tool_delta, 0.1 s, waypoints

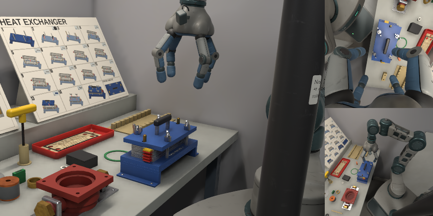R 59 150 864, -5 100 0, -48 -3 88, 98, tips 0 -59 158, 58 0 157, 0 58 157, -58 0 158. Base. Camera 369, 1 26 97, 100 -5 0

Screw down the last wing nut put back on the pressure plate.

R531513495504495436502t500500500i501500500m500501500r499500500 B500500500
